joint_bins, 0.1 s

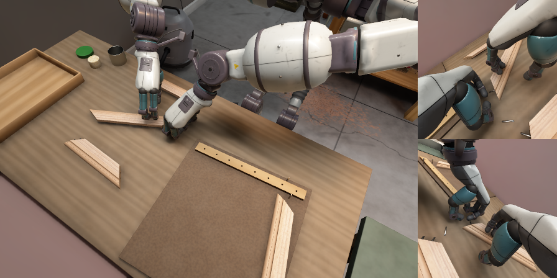R joints 138 69 -105 119 71 -46 32, 726 -251 36, 10 5 -99, 89 45 12, 53, tips 21 21 153, 30 95 154, 6 94 154. L joints 148 17 -118 103 78 -48 81, 726 -144 2, -16 -10 -98, -95 27 13, 3, tips 24 -41 133, 26 -76 135, 9 -54 93. Torso joints 293. Base. Camera 1097 162 640, -49 -27 -83, -53 85 3

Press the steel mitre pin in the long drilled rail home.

128 128 128 128 128 128 128 111 128 128 128 128 128 128 128 128 128 128 128 128 128 128 128 128 7 128 128 128 128 128 128 128 128 128 128 128 128 128
